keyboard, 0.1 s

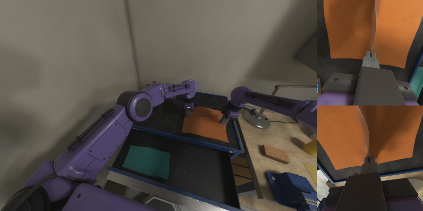R 401 535 393, 0 100 0, 28 1 96, 3. L 203 531 448, 22 97 -7, -28 0 -96, 3. Base. Head 15 45. Camera 1525, 0 71 71, 100 0 0

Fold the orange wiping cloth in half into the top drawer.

R> a1 r9 s1 z3 L> a1 r8 s1 j1 z3
